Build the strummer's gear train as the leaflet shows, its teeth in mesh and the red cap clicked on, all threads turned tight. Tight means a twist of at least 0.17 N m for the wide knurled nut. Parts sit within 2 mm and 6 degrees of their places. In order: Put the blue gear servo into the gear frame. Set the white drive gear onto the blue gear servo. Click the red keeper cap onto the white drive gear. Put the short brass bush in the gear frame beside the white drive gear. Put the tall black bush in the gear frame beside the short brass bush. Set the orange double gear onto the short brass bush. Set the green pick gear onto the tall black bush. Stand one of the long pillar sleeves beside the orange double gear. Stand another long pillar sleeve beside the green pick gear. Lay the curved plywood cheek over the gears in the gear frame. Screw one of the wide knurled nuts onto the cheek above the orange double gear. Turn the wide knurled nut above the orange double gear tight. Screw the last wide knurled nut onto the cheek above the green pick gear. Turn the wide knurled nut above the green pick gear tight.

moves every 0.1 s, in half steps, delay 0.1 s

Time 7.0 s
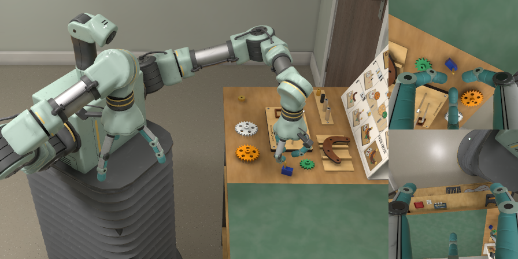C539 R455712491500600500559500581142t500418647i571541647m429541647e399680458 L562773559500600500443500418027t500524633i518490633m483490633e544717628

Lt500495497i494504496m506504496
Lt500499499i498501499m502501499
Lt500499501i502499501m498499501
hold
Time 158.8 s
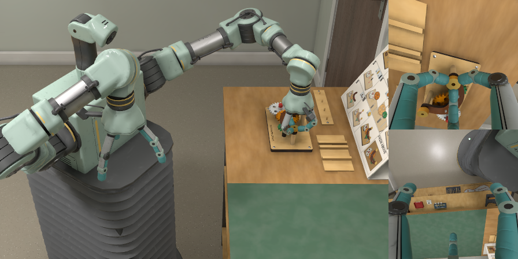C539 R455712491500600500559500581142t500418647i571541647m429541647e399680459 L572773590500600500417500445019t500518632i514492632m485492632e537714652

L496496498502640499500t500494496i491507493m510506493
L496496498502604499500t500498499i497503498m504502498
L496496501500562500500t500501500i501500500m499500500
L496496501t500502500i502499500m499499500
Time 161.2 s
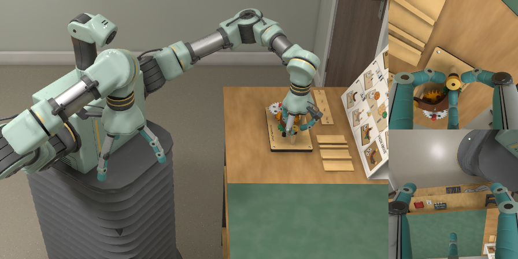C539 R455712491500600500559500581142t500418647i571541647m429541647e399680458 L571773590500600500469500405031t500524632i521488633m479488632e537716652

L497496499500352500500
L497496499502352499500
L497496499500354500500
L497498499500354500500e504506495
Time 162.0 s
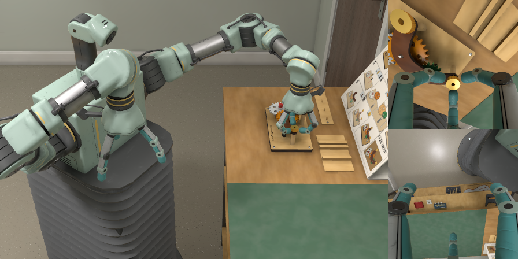C539 R455712491500600500559500581142t500418647i571541647m429541647e399680458 L571773590500600500596500472031t500524632i521488633m479488632e538720652

L498498501502352499500
L498498501500354500500
L498496501500354500500
L497496499500354500500
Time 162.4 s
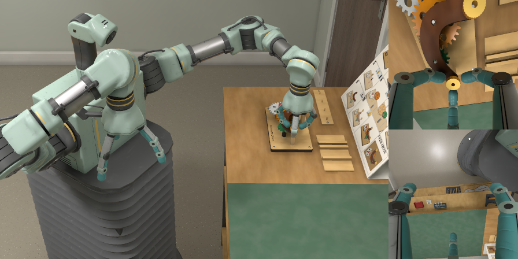C539 R455712491500600500559500581142t500418647i571541647m429541647e399680458 L572773590500600500587500549031t500524632i521488633m479488632e539722652

L497496499500354500500
L497498499500352500500
L497498499500352500500
L497498499500352500500t500496500i497502500m503502500
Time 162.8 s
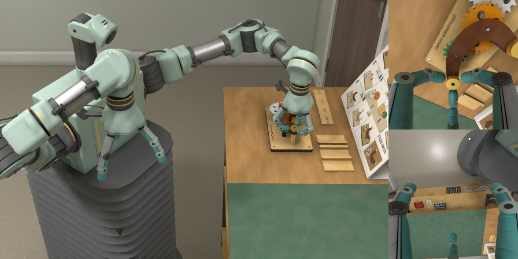C539 R455712491500600500559500581142t500418647i571541647m429541647e399680458 L572773590500600500526500597031t500524632i521488633m479488632e539725652

L496496501500354500500t500495500i496503500m504503500
L497496499500362500500i496503500
L496496501500398500500t500497500i496503500m504502500
L497498499500440500500t500497500i495502500m504502500
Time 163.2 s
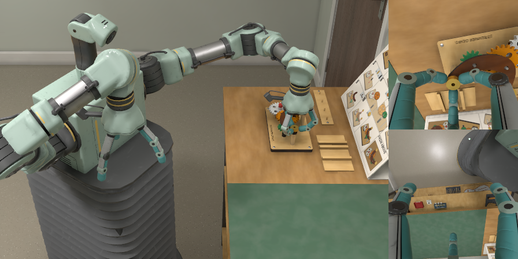C539 R455712491500600500559500581142t500418647i571541647m429541647e399680458 L571773590500600500450500587023t500519632i517491633m483490633e540728651

Lt500501500i499500499m501501499
Lt500498498i494503496m506504496
Lt500493495i489506492m511507492
Lt500491494i486507490m513509490
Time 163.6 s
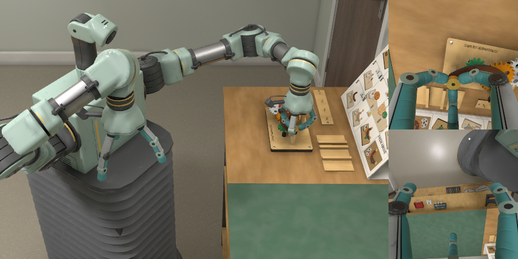C539 R455712491500600500559500581142t500418647i571541647m429541647e399680458 L572773590500600500436500577020t500518632i515492632m484490632e540728651

L497496502500524500500t500493496i489506493m510508493
L497496502500566500500t500494497i491505494m508507494e499484498
L497494502500608500500t500495497i492504495m508506495
L497496502500634500500t500494497i491506494m510506494
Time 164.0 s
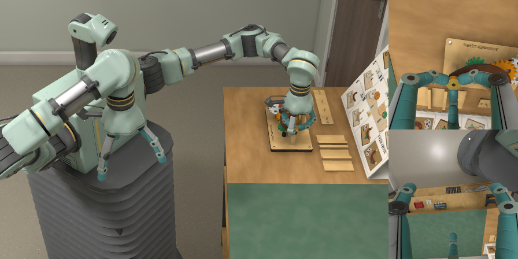C539 R455712491500600500559500581142t500418647i571541647m429541647e399680458 L572773589500600500450500587019t500518631i514491632m485492632e540727651

L497496502500644500500t500493495i490507492m511507492
L498496501500646500500t500492495i489508492m513507491
L498496501499648498500
L498496501499648498500
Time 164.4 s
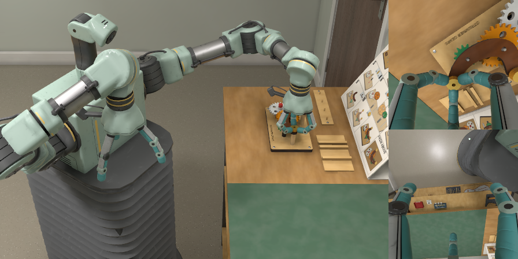C539 R455712491500600500559500581142t500418647i571541647m429541647e399680458 L571773590500600500524500597018t500518631i513491631m485492632e539724652

L498496501499648498500i490509492m512508491
L498496501500646500500
L498496501500646500500
L498496501500646500500
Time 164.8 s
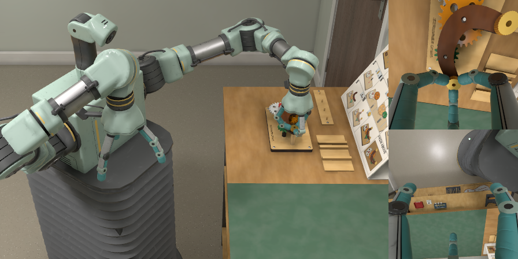C539 R455712491500600500559500581142t500418647i571541647m429541647e399680458 L571773590500600500586500551018t500518631i514492631m485492631e539722652

L500496500500648500500
L500496500500648500500
L500496500500648500500
L499496498500646500500e497480495
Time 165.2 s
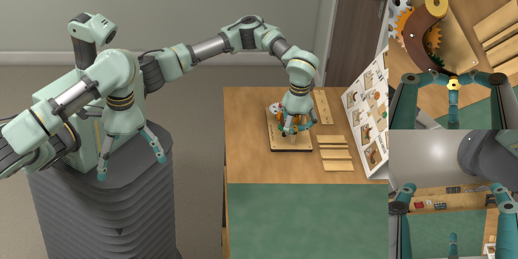C539 R455712491500600500559500581142t500418647i571541647m429541647e399680458 L571773590500600500596500474018t500518631i514492631m485492631e538720652

L499496498499646498500
L499496498500646500500
L497496499500648500500
L497496499500648500500
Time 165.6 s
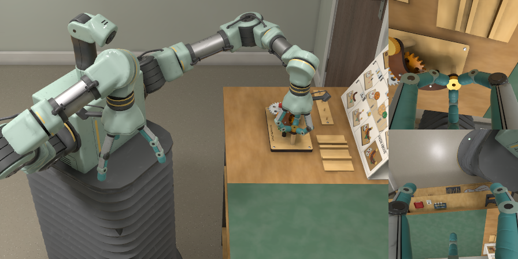C539 R455712491500600500559500581142t500418647i571541647m429541647e399680458 L571774590500600500549500413018t500518631i514492631m485492631e538717652

L497496499500648500500
L496496498500646500500
L496496498500646500500
L496496498500646500500i491509493
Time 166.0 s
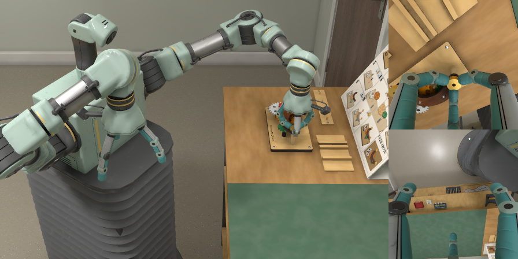C539 R455712491500600500559500581142t500418647i571541647m429541647e399680459 L572774590500600500472500404018t500518631i514492631m485492631e537716652

L496496498500648500500
L494496499500648500500
L494496499500648500500
L494496499500646500500e499482491
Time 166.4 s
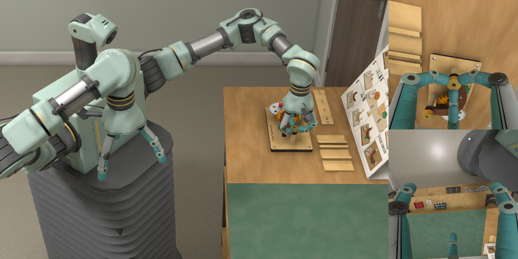C539 R455712491500600500559500581142t500418647i571541647m429541647e399680458 L572774590500600500412500453018t500518631i514492632m485492631e537714651

L496496501500624500500t500496497i495505496m506504496
L496496501500582500500t500501500i499500500m501500500
L496496501500542500500t500501500i501499500m499499500
Lt500502500i502499500m498499500
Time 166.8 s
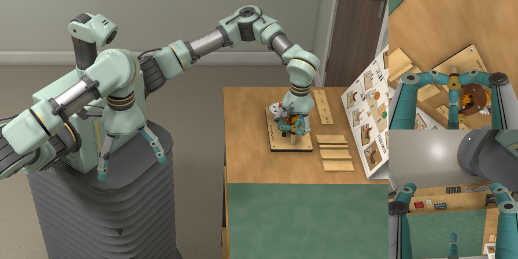C539 R455712491500600500559500581142t500418647i571541647m429541647e399680458 L572773590500600500401500514020t500519631i515491632m484491632e536712651

Lt500504500i503499500m497499500
Lm497499500
Lt500502500i503500500
Li503499500m499499500
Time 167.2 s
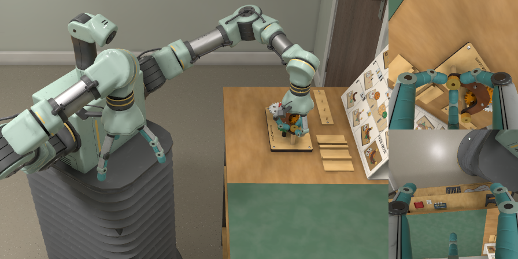C539 R455712491500600500559500581142t500418647i571541647m429541647e399680458 L571773590500600500402500518027t500523632i518490632m481490632e536712651

L497498499500492500500m499499500
L497496499500456500500t500501501m499499500
L497496499500412500500i501499500
L498496501500376500500
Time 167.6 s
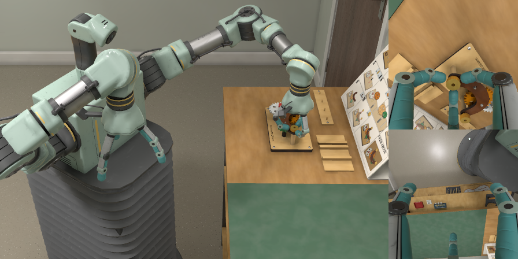C539 R455712491500600500559500581142t500418647i571541647m429541647e399680458 L571773590500600500400500507031t500524632i520489632m480489632e537712651

L498496501500360500500m500499500
L498496501500356500500
L496496501500354500500
L496498501500354500500
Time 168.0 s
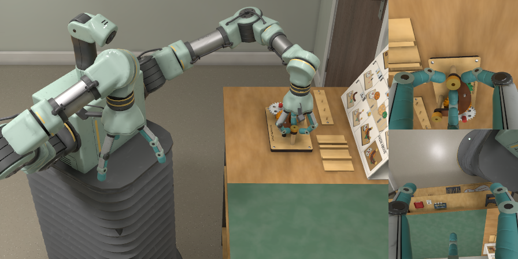C539 R455712491500600500559500581142t500418647i571541647m429541647e399680458 L572773590500600500421500438032t500524632i521488632m480488632e537714651

L496496501500352500500
L497498499502352499500
L497496499502352499500
L497496499500354500500
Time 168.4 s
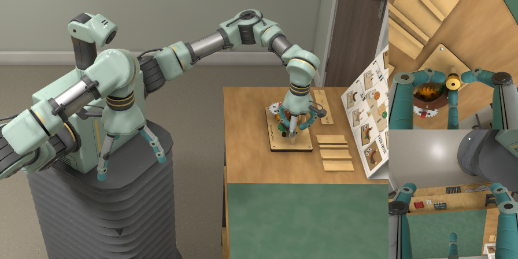C539 R455712491500600500559500581142t500418647i571541647m429541647e399680458 L571773590500600500489500401032t500524632i521488632m480488632e538717652

L498496501500354500500e503508498
L498496501500354500500
L498498501500354500500
L497498499502352499500
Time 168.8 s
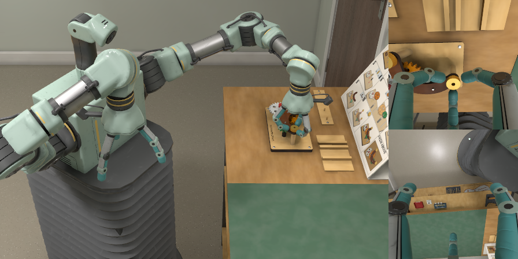C539 R455712491500600500559500581142t500418647i571541647m429541647e399680458 L571773590500600500563500423032t500524632i521488632m480488632e538718652

L497498499500352500500
L497496499500352500500
L497496499500354500500
L496496501500354500500
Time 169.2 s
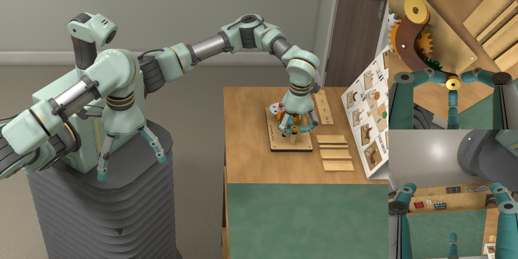C539 R455712491500600500559500581142t500418647i571541647m429541647e399680458 L572773590500600500600500492032t500524632i521488632m480488632e538721652

L497496499500354500500
L497496499500352500500
L497496499500352500500e504508492
L497498499500352500500
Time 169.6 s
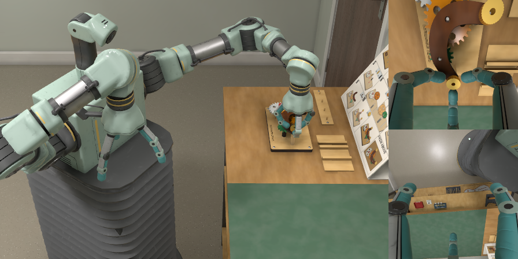C539 R455712491500600500559500581142t500418647i571541647m429541647e399680458 L571773590500600500576500565032t500524632i521488632m480488632e539723652

L498498501500354500500
L497496499500354500500
L497496499500354500500t500496500i496502500m503502500
L497496499500354500500t500495500m504503500
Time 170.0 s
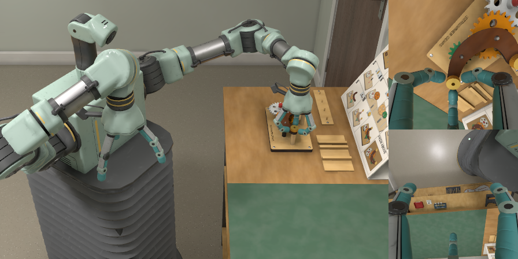C539 R455712491500600500559500581142t500418647i571541647m429541647e399680458 L571773590500600500506500600031t500524632i521488632m480488632e539725652

L497498499500360500500t500495500i496502500
L498496501500398500500t500496500i496502500m504502500
L497496502500440500500t500502500i496502500m504502500
L498496501t500501500i499500500m501501500
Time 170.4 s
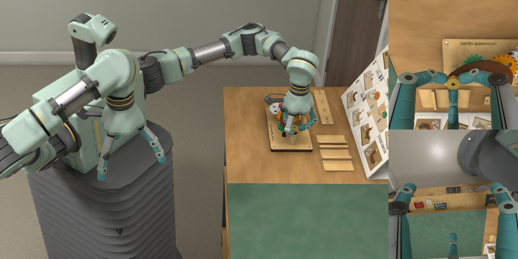C539 R455712491500600500559500581142t500418647i571541647m429541647e399680458 L572773590500600500441500581022t500519633i516491633m484490633e540728651

Lt500496497i495503496m505504496
Lt500492495i489506492m510507492
Lt500490494i486508490m513509490
L496496501500524500500m512508491
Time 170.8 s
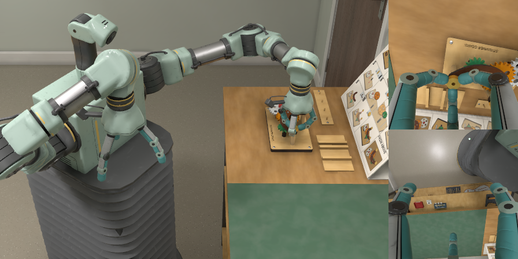C539 R455712491500600500559500581142t500418647i571541647m429541647e399680458 L572773590500600500436500577019t500518631i515491632m486490632e540728651

L496496501500566500500
L496496501500608500500
L496496501500634500500i488508491
L497496502500644500500
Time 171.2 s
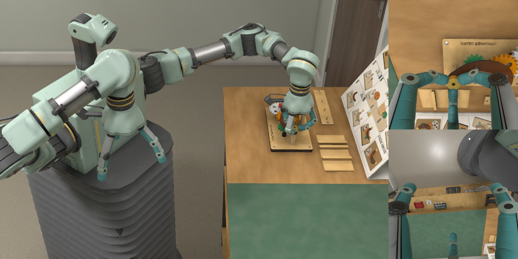C539 R455712491500600500559500581142t500418647i571541647m429541647e399680458 L572773589500600500466500594019t500518631i514491632m485491632e540726651

L497496502500646500500
L498496501500648500500
L498496501500648500500
L498496501500648500500
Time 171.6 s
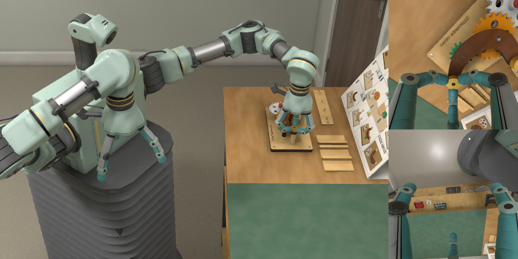C539 R455712491500600500559500581142t500418647i571541647m429541647e399680458 L571773590500600500543500590019t500518631i514491632m485491632e539724652

L498496501500646500500
L498496501499646498500e498478497
L498496501499646498500
L498496501499648498500
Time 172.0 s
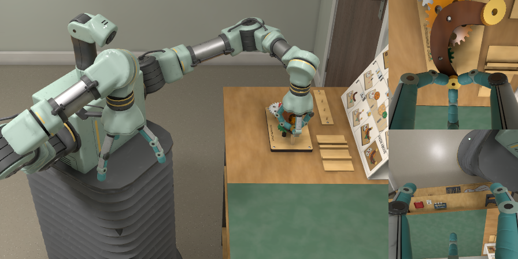C539 R455712491500600500559500581142t500418647i571541647m429541647e399680458 L571773590500600500595500533019t500518631i514491632m485491632e538721652

L498496501500648500500m513506491
L498496501500648500500
L498496501500646500500
L497496499499646498500
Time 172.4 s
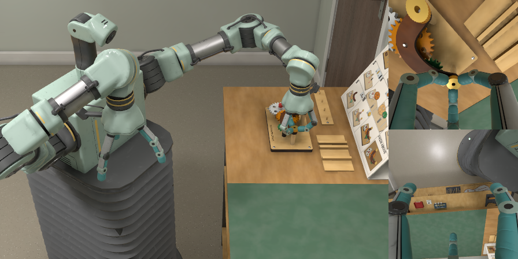C539 R455712491500600500559500581142t500418647i571541647m429541647e399680458 L571773590500600500589500455019t500518631i514491632m485491632e538719652

L497496499499646498500
L497496499500648500500
L497496499500648500500
L497496499500648500500
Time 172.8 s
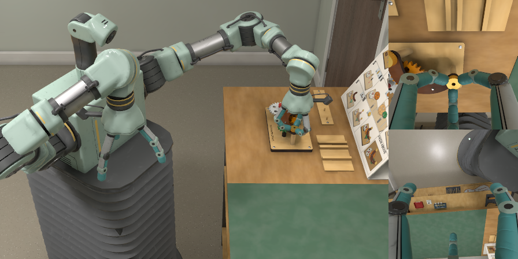C539 R455712491500600500559500581142t500418647i571541647m429541647e399680458 L571773590500600500530500405019t500518631i515491632m485491632e538717652

L497496499500646500500
L497496499499646498500
L497496499499646498500e497482495
L497496499500646500500
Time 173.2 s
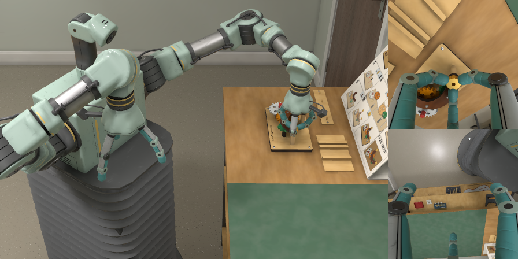C539 R455712491500600500559500581142t500418647i571541647m429541647e399680458 L572773590500600500453500412019t500518631i515491632m485491632e537715652

L497496499500648500500
L497496499500648500500
L497498499500648500500
L496498501500624500500t500496498i494505496m507503496
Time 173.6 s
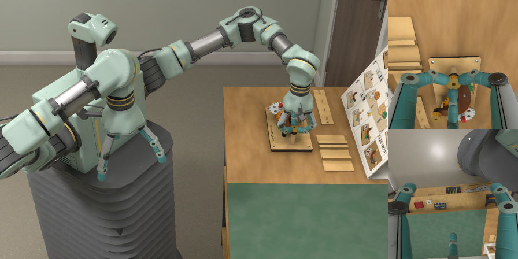C539 R455712491500600500559500581142t500418647i571541647m429541647e399680458 L572773590500600500404500472019t500518631i515491632m485491632e537713651

L496496501500582500500t500499500i499500500m501500500
Lt500502500i501499500m499499500
Lt500503500i502499500m497499500
L497498499t500504500i503499500m497499500
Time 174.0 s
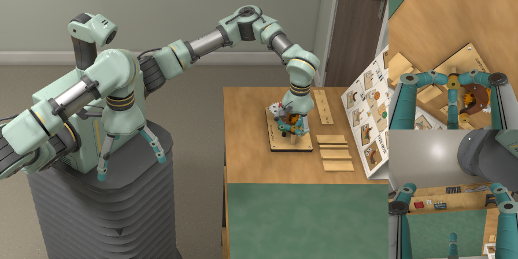C539 R455712491500600500559500581142t500418647i571541647m429541647e399680458 L571773590500600500401500517022t500519632i516489633m484490632e536712651

Li503499500m497499500
Lt500502500i503499500m498499500
Lm498499500
L498496501500494500500t500501500i502500500
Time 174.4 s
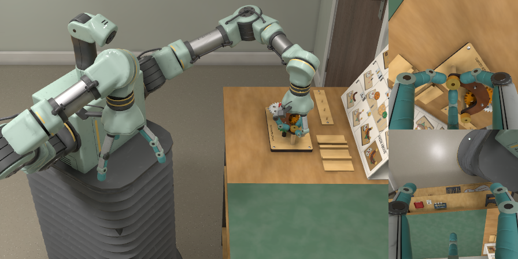C539 R455712491500600500559500581142t500418647i571541647m429541647e399680458 L571773590500600500401500517029t500522632i519488633m481489632e537712651

L498496501500456500500
L498496501500414500500t500501501i501500500m499500500
L497498499500376500500
L497498499500360500500
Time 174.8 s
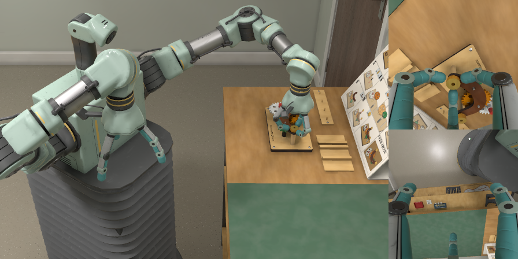C539 R455712491500600500559500581142t500418647i571541647m429541647e399680458 L572773590500600500400500492031t500524632i520488633m480488632e537713651

L496498501500354500500
L496496501502354499500
L498496501502354499500
L497496499500354500500e504506495
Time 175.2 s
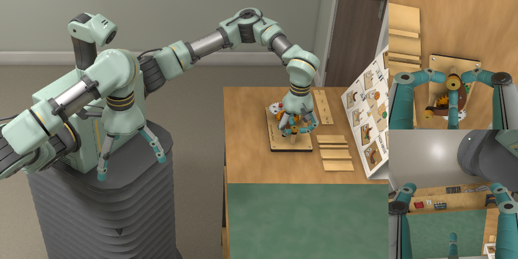C539 R455712491500600500559500581142t500418647i571541647m429541647e399680458 L571773590500600500435500424031t500524633i521488633m480488632e537715651

L497498499500354500500
L497496499500352500500
L497496499500352500500
L497496499500352500500
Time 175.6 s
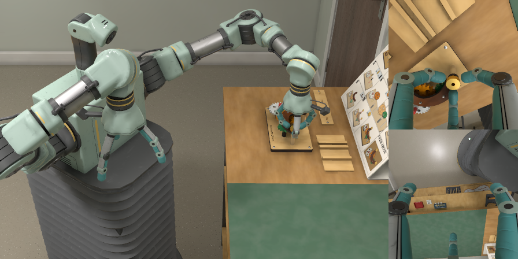C539 R455712491500600500559500581142t500418647i571541647m429541647e399680458 L571773590500600500509500400031t500524633i521488633m480488632e538716652

L498498501500354500500
L498498501502354499500
L496498501502354499500
L497496499502352499500
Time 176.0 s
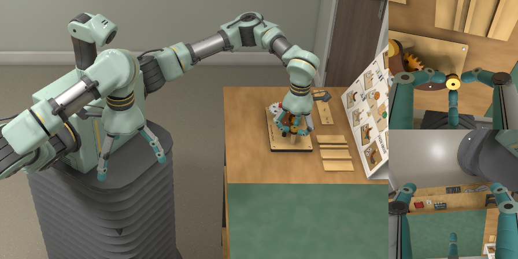C539 R455712491500600500559500581142t500418647i571541647m429541647e399680458 L572774590500600500577500437031t500524633i521488633m480488632e538719652

L496496501500352500500
L497496499500352500500
L498498501500354500500
L497498499500354500500e504510495
